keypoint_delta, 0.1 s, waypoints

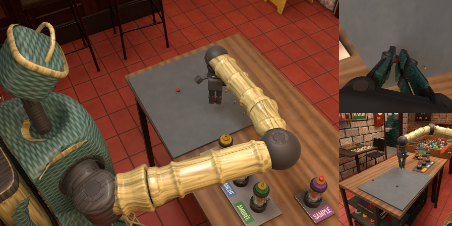R 106 1179 1077, 0 100 1, 18 -1 98, 11. Base. Camera 2124, -6 76 65, 100 7 0

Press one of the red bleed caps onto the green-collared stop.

R508485474500499509497500487 B500500500
